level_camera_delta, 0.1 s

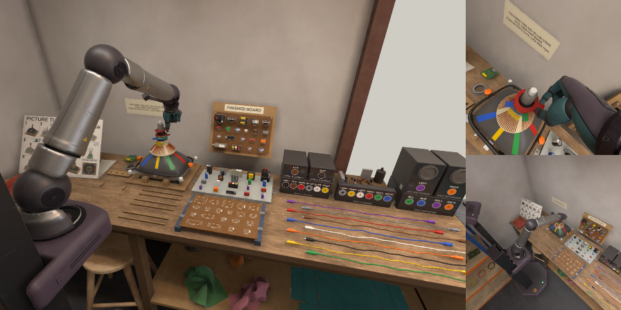R -298 442 1106, -16 99 4, -5 -5 100, 3, tips 16 34 124, 16 58 125, 7 45 63, -10 43 56, -22 42 51. Base. Camera 708, 1 46 89, 100 -3 0

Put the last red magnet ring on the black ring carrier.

R499501500500500500497t500509497i501491497r500500500l501500500 B500500500
